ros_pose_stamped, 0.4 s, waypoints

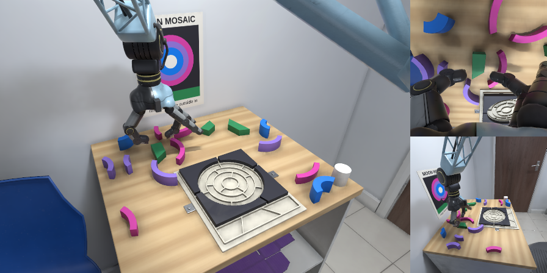R 791 162 61, 1 0 -100, 13 -99 0, 46, tips 0 -36 158, 30 125 157, 0 33 160, -30 123 158. Base. Camera 161 209 470, 80 -25 -55, -30 -95 -1
pose: {position: {x: 0.7914, y: 0.1618, z: 0.0610}, orientation: {x: 0.998, y: 0.064, z: 0.004, w: 0.001}}
gripper: {position: 0.0463}
thumb: {thumb_x: 0.0000, thumb_y: -0.0363, thumb_z: 0.1583}
index: {index_x: 0.0303, index_y: 0.1247, index_z: 0.1569}
middle: {middle_x: 0.0000, middle_y: 0.0334, middle_z: 0.1603}
ring: {ring_x: -0.0303, ring_y: 0.1233, ring_z: 0.1583}
base: {forward: 0.0000, left: 0.0000, turn_left: 0.000}

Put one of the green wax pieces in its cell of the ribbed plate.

pose: {position: {x: 0.7915, y: 0.1596, z: 0.0339}, orientation: {x: 0.998, y: 0.064, z: -0.001, w: -0.004}}
gripper: {position: 0.0320}
thumb: {thumb_x: 0.0000, thumb_y: -0.0287, thumb_z: 0.1583}
index: {index_x: 0.0303, index_y: 0.1251, index_z: 0.1572}
middle: {middle_x: 0.0000, middle_y: 0.0247, middle_z: 0.1602}
ring: {ring_x: -0.0303, ring_y: 0.1250, ring_z: 0.1567}
